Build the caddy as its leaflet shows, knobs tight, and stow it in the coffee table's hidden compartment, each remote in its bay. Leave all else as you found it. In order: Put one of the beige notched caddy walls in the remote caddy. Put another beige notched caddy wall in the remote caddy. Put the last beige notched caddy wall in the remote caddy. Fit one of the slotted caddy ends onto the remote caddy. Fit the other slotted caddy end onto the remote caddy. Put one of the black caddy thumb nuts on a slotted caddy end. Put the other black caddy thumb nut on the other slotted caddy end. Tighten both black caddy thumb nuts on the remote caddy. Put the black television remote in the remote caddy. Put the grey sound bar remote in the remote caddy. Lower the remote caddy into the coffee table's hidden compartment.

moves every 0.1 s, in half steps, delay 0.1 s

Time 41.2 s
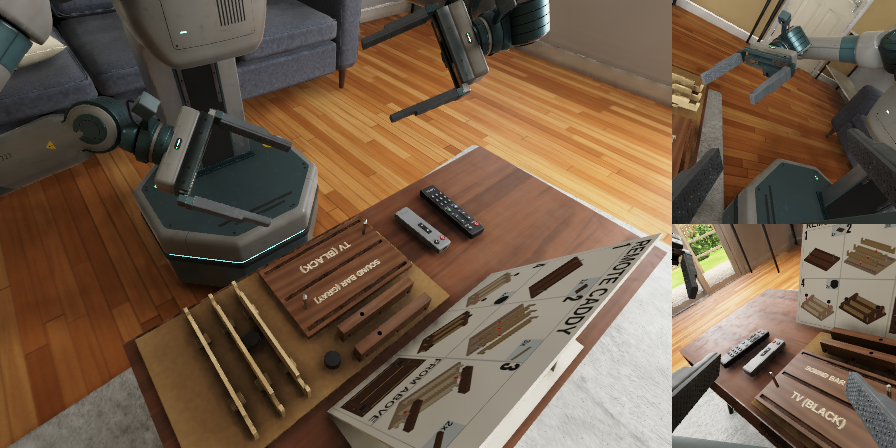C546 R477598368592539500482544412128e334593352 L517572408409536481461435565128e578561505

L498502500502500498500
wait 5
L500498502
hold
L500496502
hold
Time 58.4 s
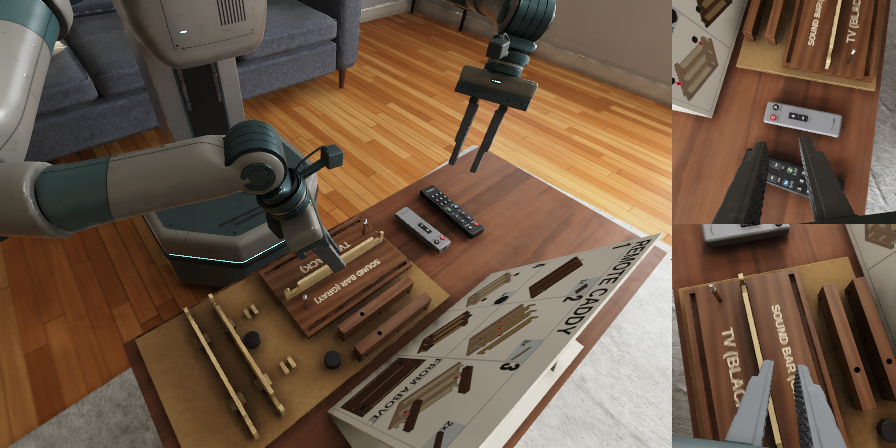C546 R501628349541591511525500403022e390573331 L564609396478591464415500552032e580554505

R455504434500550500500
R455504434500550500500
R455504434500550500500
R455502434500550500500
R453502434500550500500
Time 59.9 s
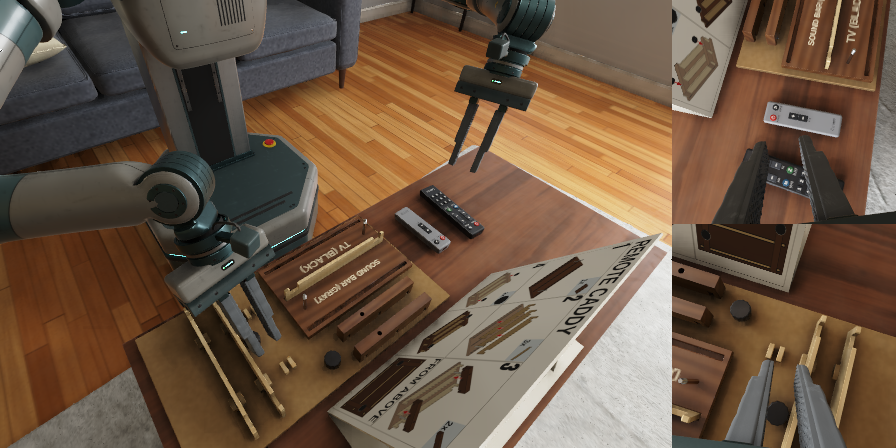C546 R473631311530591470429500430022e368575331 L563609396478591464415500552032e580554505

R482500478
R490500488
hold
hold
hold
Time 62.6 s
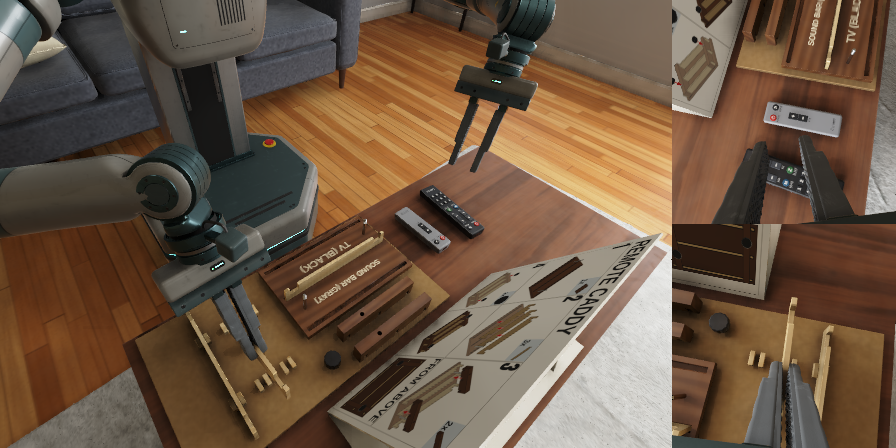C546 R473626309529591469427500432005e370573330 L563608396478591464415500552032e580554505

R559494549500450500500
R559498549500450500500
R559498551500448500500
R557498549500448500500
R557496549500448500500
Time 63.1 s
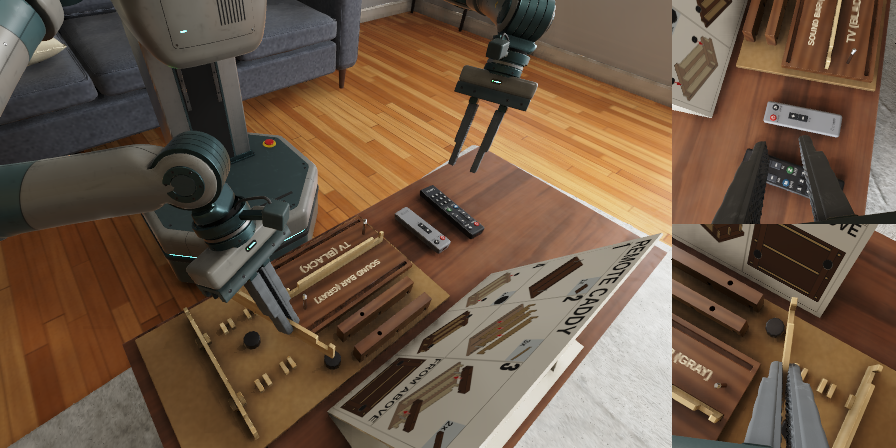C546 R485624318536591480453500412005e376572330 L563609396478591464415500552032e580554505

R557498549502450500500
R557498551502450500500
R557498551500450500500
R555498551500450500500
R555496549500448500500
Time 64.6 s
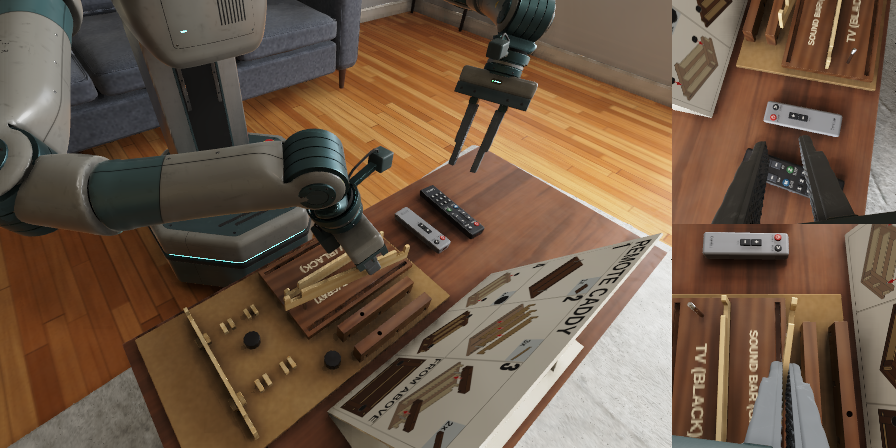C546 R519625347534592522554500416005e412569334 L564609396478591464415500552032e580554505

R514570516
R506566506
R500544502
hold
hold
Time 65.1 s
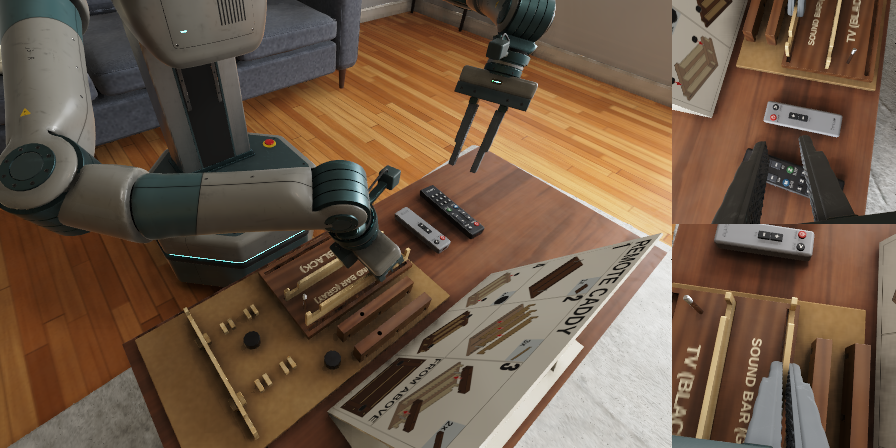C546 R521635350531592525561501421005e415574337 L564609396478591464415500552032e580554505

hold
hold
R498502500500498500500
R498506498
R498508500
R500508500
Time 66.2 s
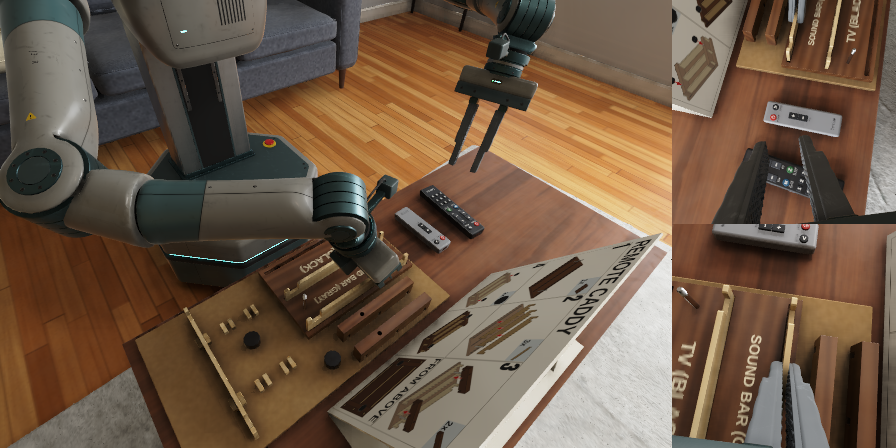C546 R521639350531592525562501422005e416576338 L564609396478591464415500552032e580554505

R502502502502500496500
R500504500
R498506500502500496500
hold
hold
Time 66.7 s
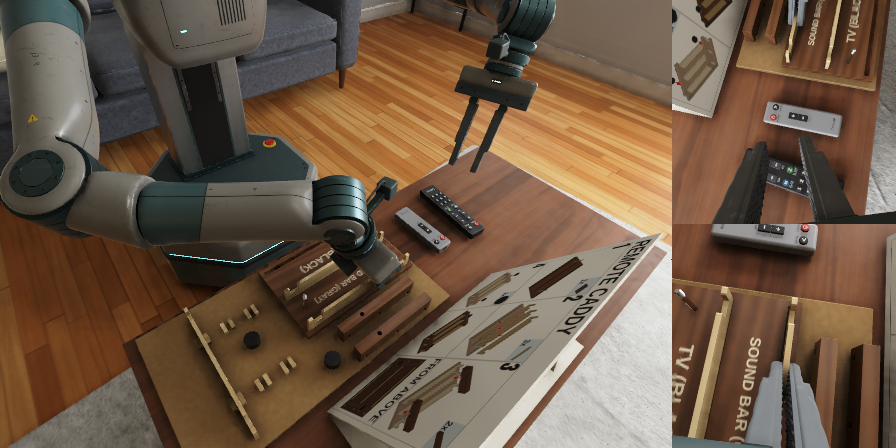C546 R522640350533591526562500422005e415577338 L564609396478591464415500552032e580554505

hold
R498494500500500498517
R498480498
R494444496500502498500
R488414490500508500500
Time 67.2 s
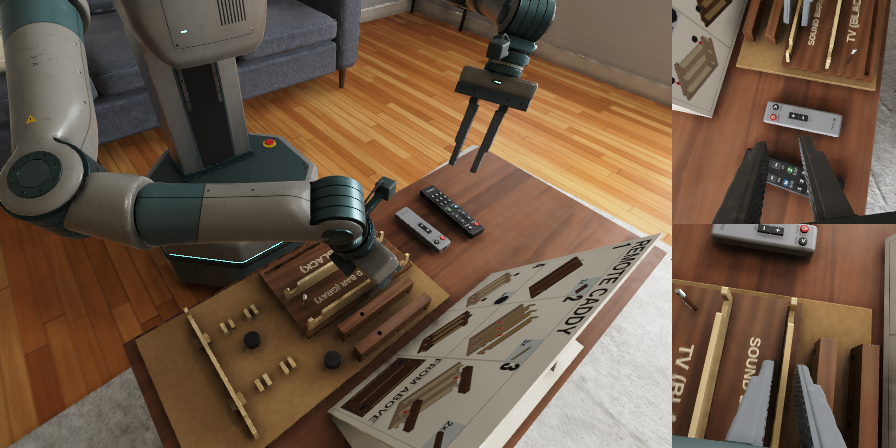C546 R522639350533591526562500421022e415577338 L564609396478591464415500552032e580554505

R472418476500520500500
R458444462500534500500
R443476453500544500500
R437492447502548498500
R435500445502550498500
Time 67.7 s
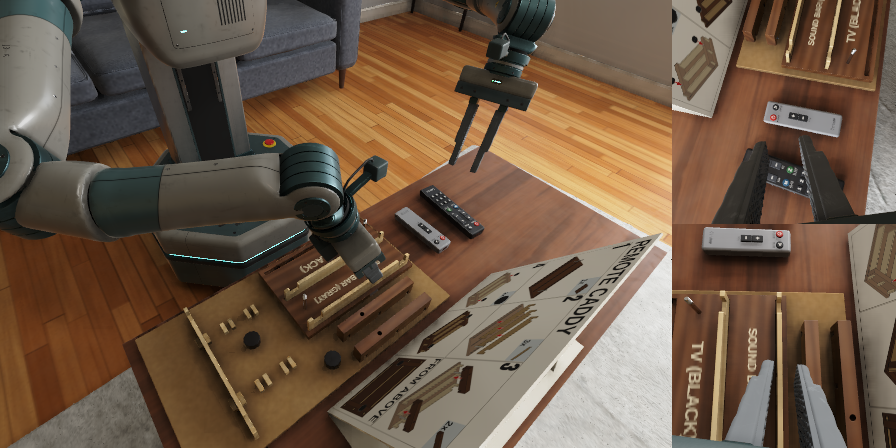C546 R515627344537591519547499412022e407572333 L564609396478591464415500552032e580554505

R435502443500550498500
R435502443500550500500
R435502443500550500500
R433504443500550500500
R433504443500550500500
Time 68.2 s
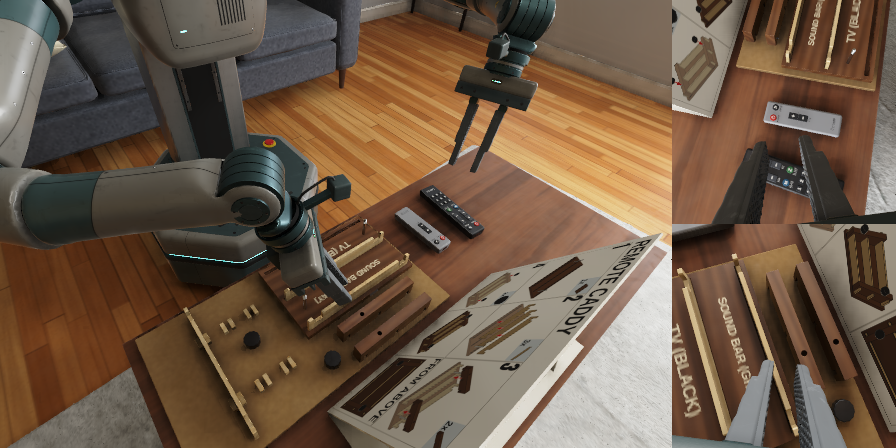C546 R502628332543590504511500401022e388573330 L564609396478591464415500552032e580554505

R433504443500550500500
R433502445500550500500
R431504443500550498500
R431504443500550498500
R431504443500550500500
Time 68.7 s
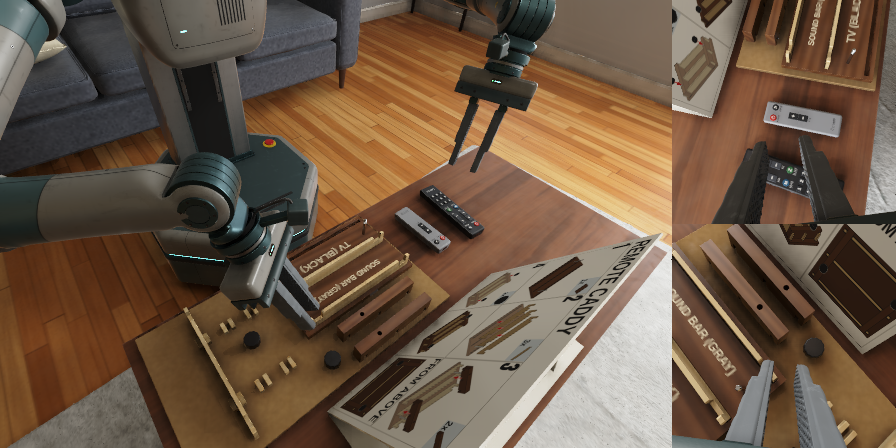C546 R490629322542590491481500402022e378574330 L563609396478591464415500552032e580554505

R431504443500550500500
R431502443498550500500
R429502445498550500500e456496502
R429504445500550500500
R429502445500550500500
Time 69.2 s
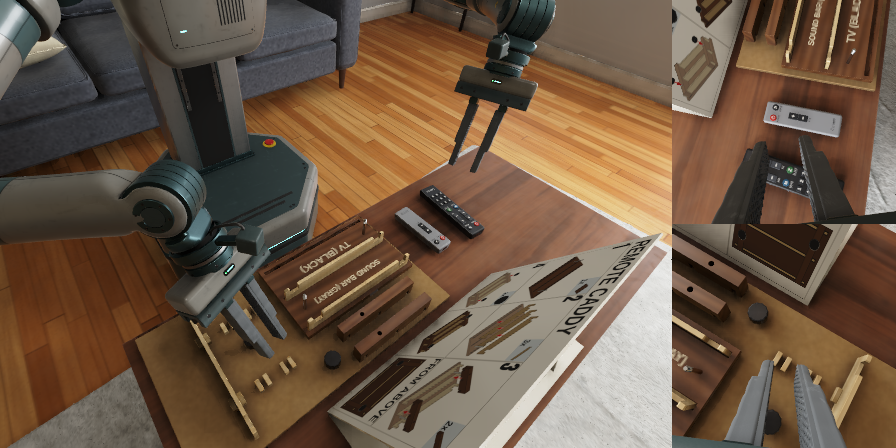C546 R475630310537590477446500416022e366574331 L563609396478591464415500552032e580554505

R431504445500548500500
R435502451500546500500
R446502459498538500500
R458500468498530500500
R474500480
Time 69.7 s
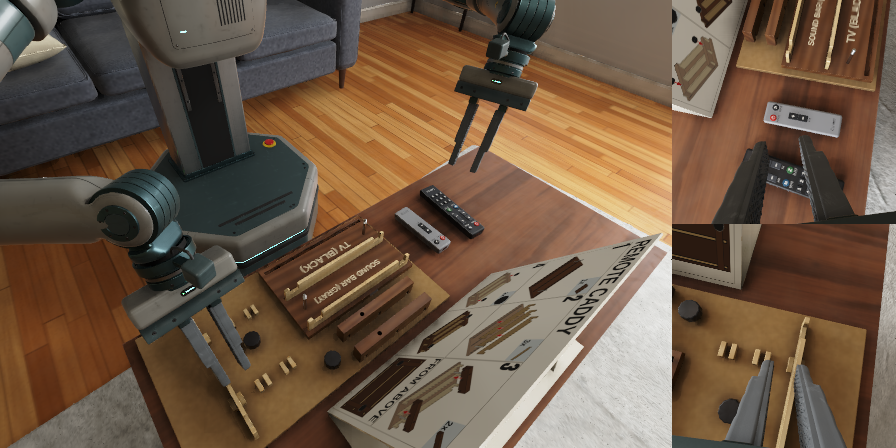C546 R464631301529590467425500434022e360574332 L563609396478591464415500552032e580554505

R486498490500510500500
hold
hold
hold
R500514500
R500528500
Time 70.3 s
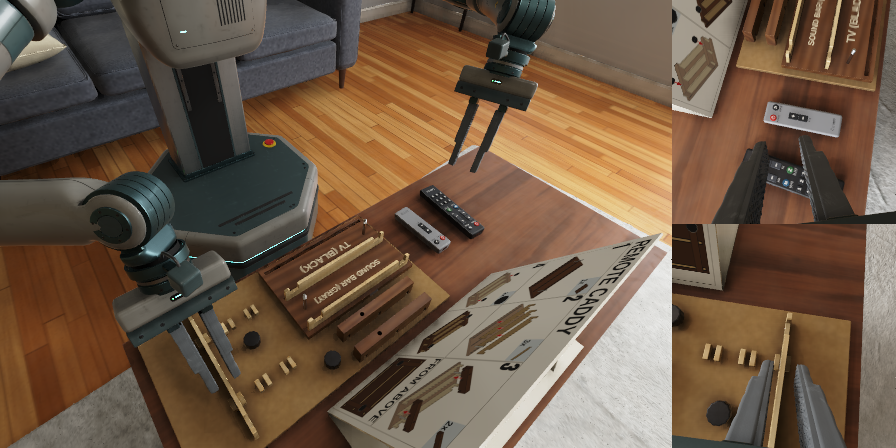C546 R462631300527590466422500438022e359574332 L563609396478591464415500552032e580554505

R500542502500502498500
R500548502
R498546502
R500538500
R498526502
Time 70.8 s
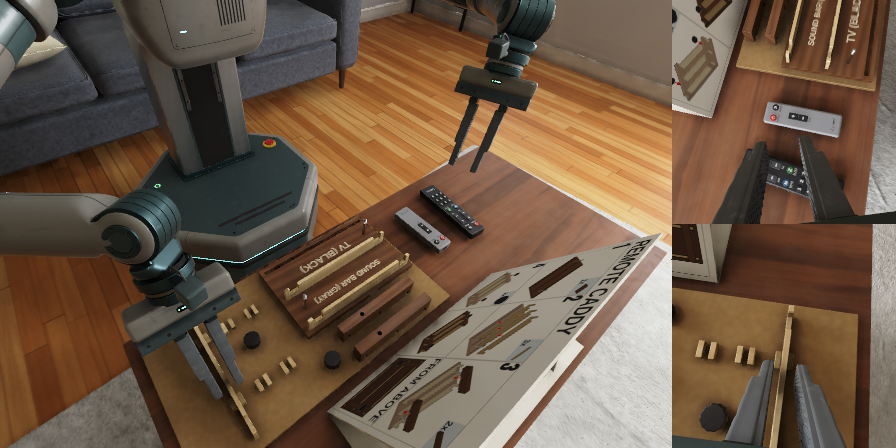C546 R462639300527590466421501438022e359578334 L563609396478591464415500552032e580554505

hold
hold
R500500500498500500478
hold
hold
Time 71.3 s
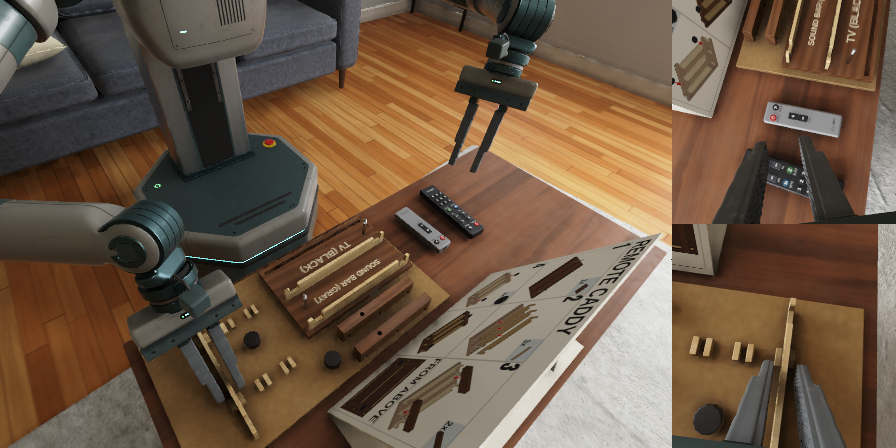C546 R462642300528590465421500438005e359579335 L563609396478591464415500552032e580554505

hold
R500494500
R500476500
R500450502
R500416504500498500500
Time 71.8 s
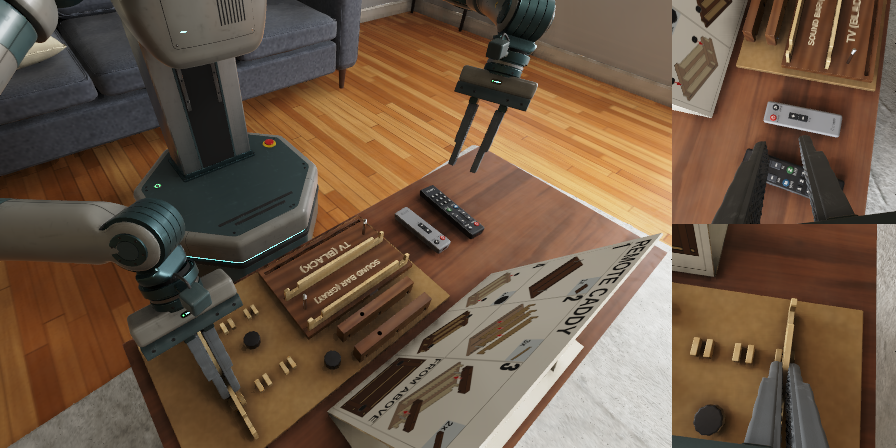C546 R462641300527590465421500438005e359579334 L563609395478591464415500552032e580554505

R504394512502494500500e504452480
R516408534502480502500e506458482
R529436558500466502500e508470486
R537468576500456502500
R541486586500452500500
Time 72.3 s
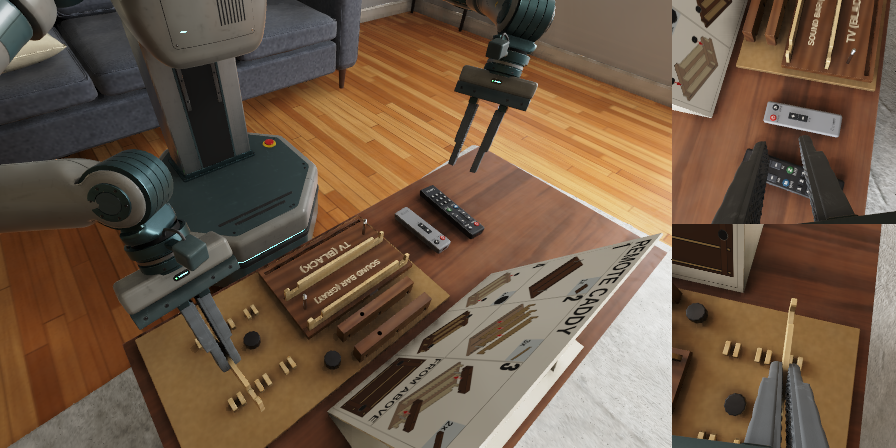C546 R465625305531590468428500430005e359572332 L563609396478591464415500552032e580554505

R543494588502450500500
R543498590502448500500
R543498590502448500500
R543498590500448500500
R541498592500450500500
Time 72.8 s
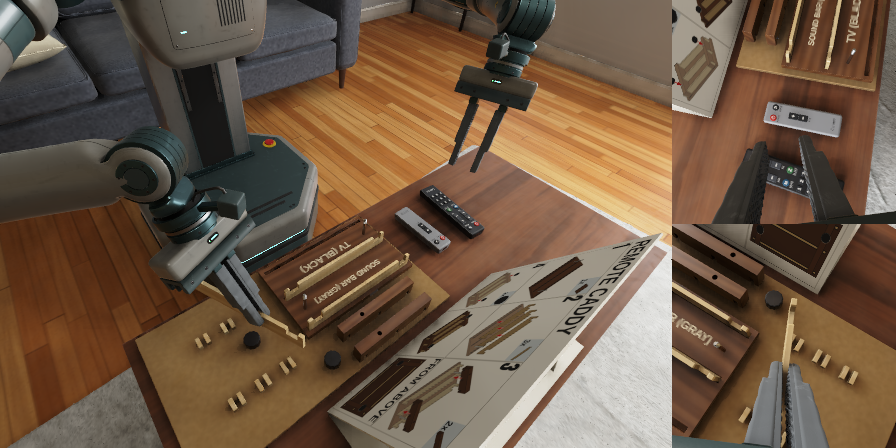C546 R473624322539590481456500410005e362572331 L563609396478591464415500552032e580554505

R541498592500450500500
R541498592502450500500
R541498592502448502500
R539498590500448502500e546498496
R539498590500448500500
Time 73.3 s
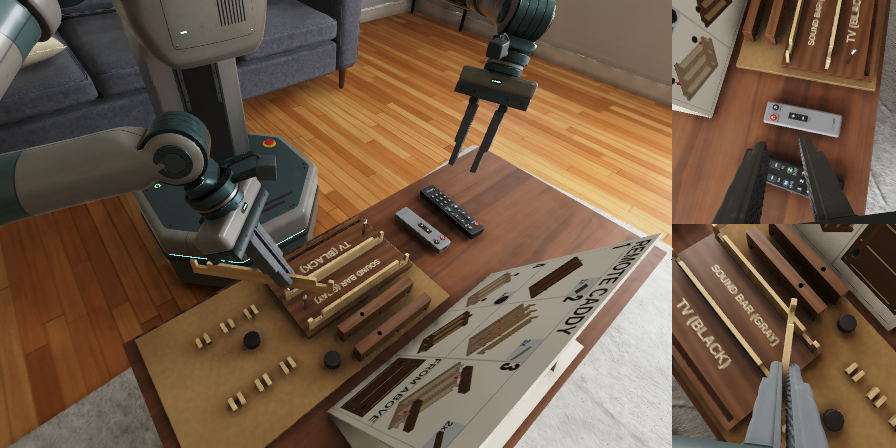C546 R483624341543590496492500400005e371573330 L563609396478591464415500552032e580554505

R539498590500448500500
R539498590502450500500
R537498592502450500500
R537498590500450500500
R537498590500448500500
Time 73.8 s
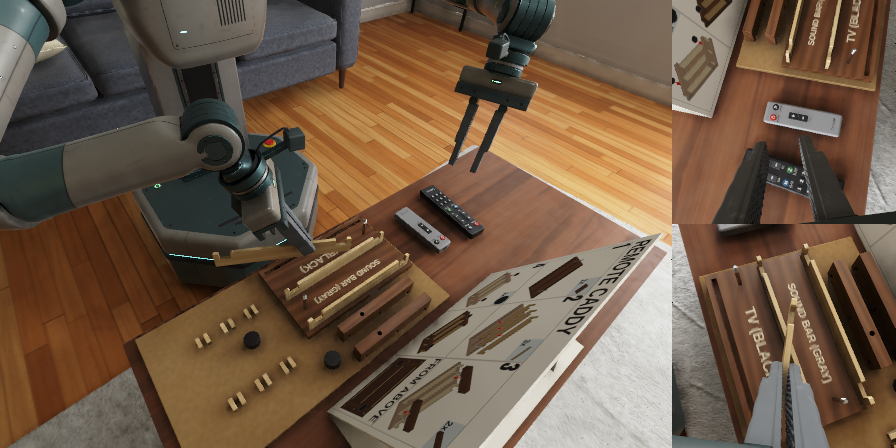C546 R490624357541590510523500403005e379573330 L564609396478591464415500552032e580554505

R537498590500448502500
R535498590500448502500
R535504586500452500500
R527528570500462500500
R519556550502472500500
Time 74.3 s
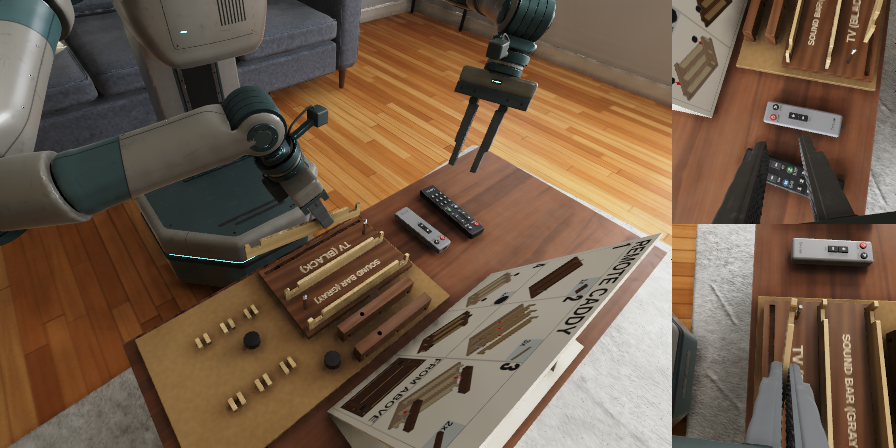C546 R498625375535591524556500417005e395575332 L564609396478591464415500552032e580554505

R508570528
R504564512
R500544504
hold
R498508500
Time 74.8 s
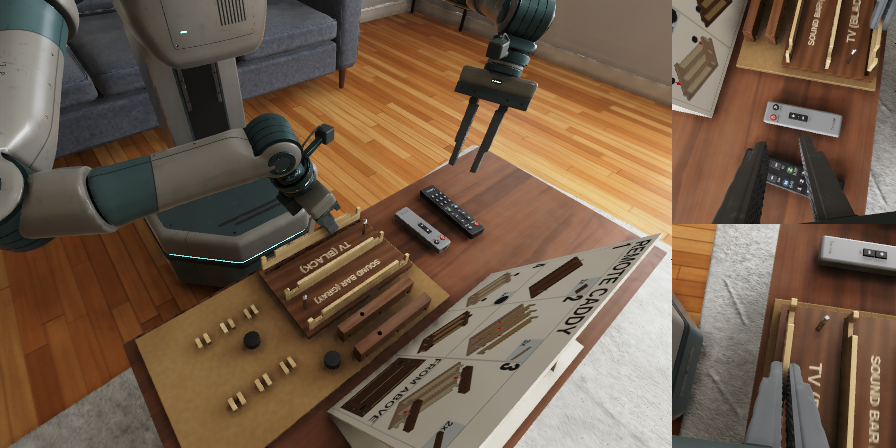C546 R499636378533591527562501421005e397580334 L564609396478591464415500552032e580554505

hold
hold
hold
R498502500498500500500
R498506500
R498508502
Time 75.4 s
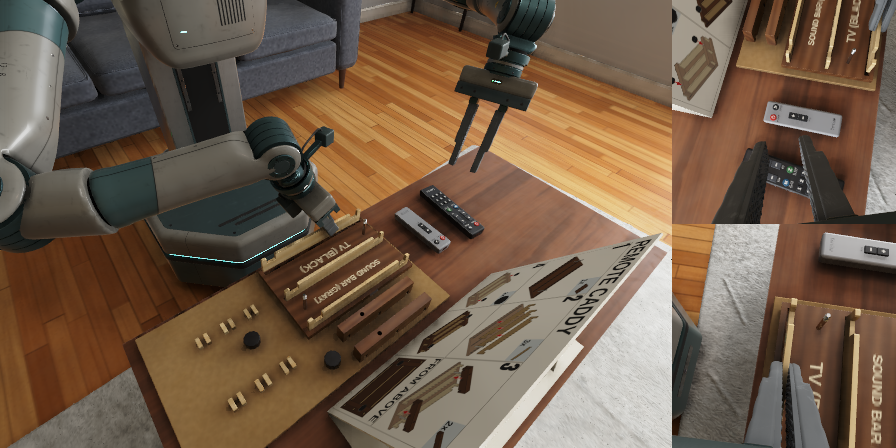C546 R499637378533591526562500421005e396581335 L564609396478591464415500552032e580554505

R498508502
R498508502
R500506502
R502504502
R504502504
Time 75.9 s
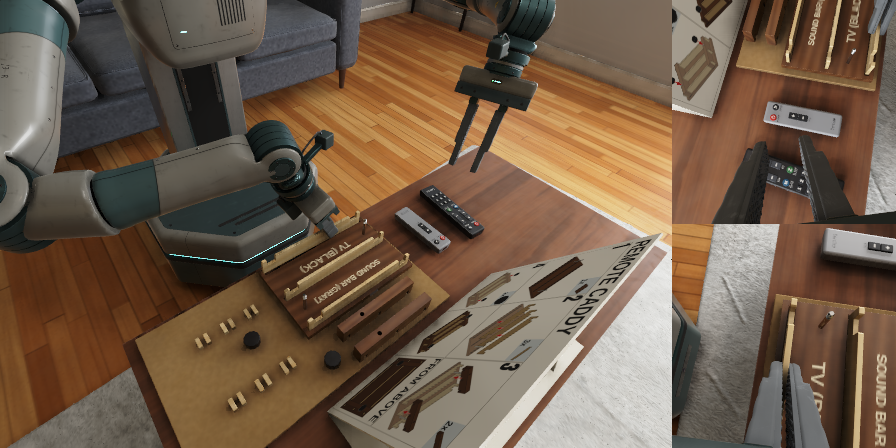C546 R499639379533591526562500421005e396582335 L564609396478591464415500552032e580554505

R504502504500500498500
R502502502502500496500
R500504500
R498506500502500496500
hold
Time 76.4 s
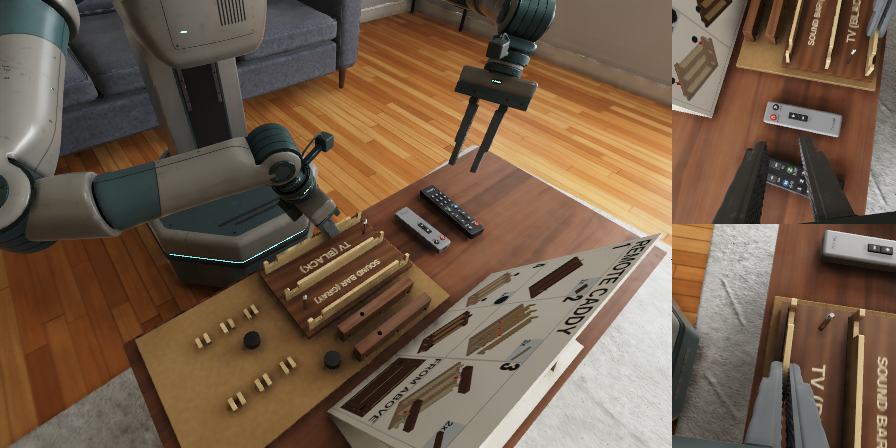C546 R500640379534590527562500422005e396583335 L563609396478591464415500552032e580554505

hold
hold
R498494500498500502517
R498480500
R500446492
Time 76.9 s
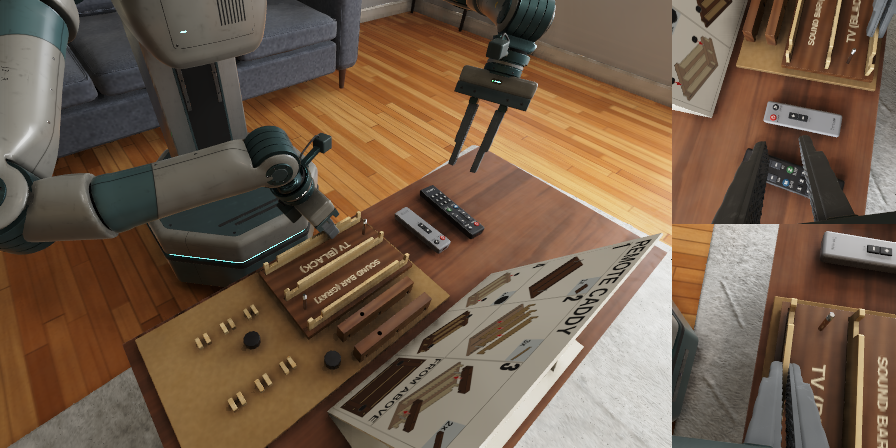C546 R500640379535590527562500421019e395583335 L564609396478591464415500552032e580554505

R506416480500500500503e510448478
R515422446
R525450410
R533480382
R539496368500500500504
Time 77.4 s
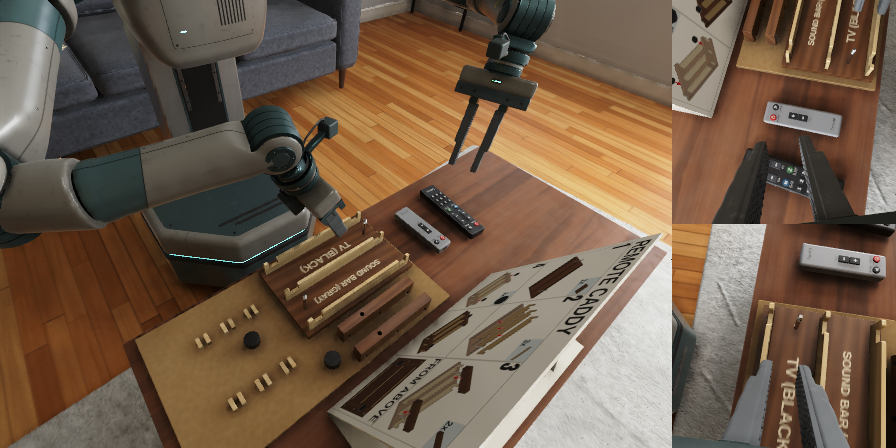C546 R502629370534590527562500421025e397575332 L564609396478591464415500552032e580554505

R539504364
R539508364
R537510366498500498500
R535510374498500498503
R529508396
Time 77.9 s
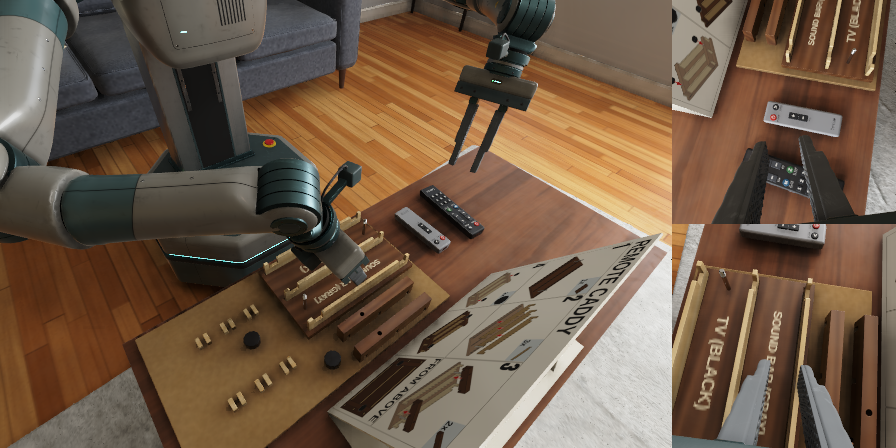C546 R510630344534590528562500422032e401571332 L564609396478591464415500552032e580554505

R521506420
R513502450
hold
hold
hold
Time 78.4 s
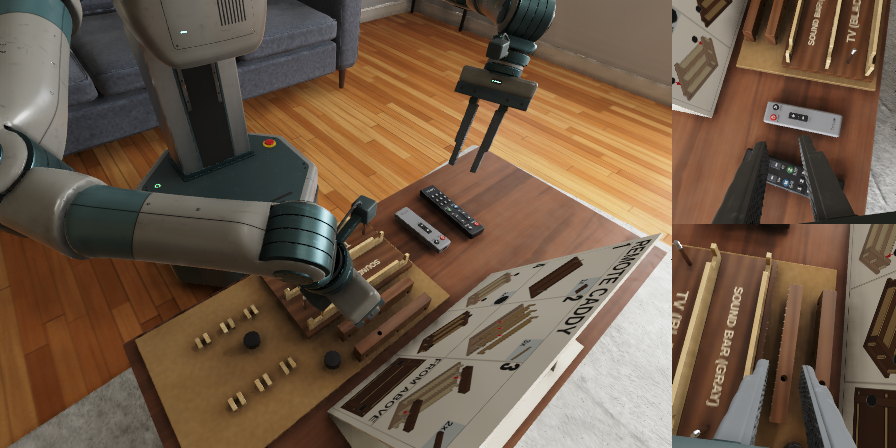C546 R513631331535590527562500422032e407570332 L564609396478591464415500552032e580554505

R498498500500500500500
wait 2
R500512502
R502528502
R502544502
R502548502
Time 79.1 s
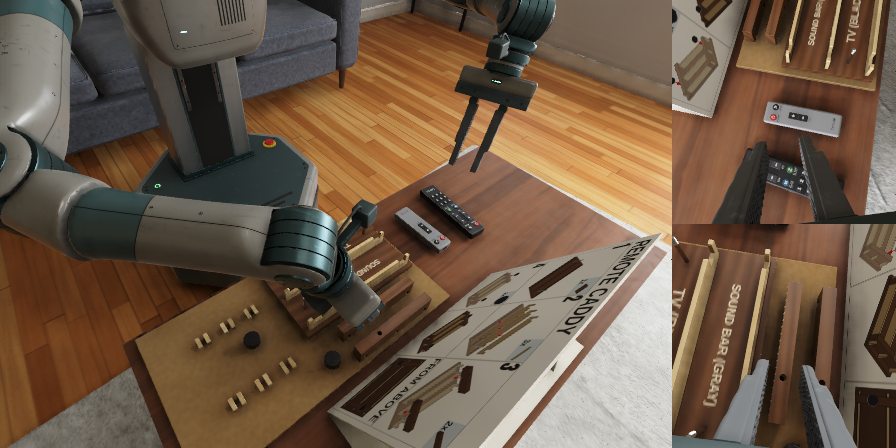C546 R513633331534590527562500422032e407570333 L564609396478591464415500552032e580554505

R500544500
R498538500
R498526500
hold
R498504500
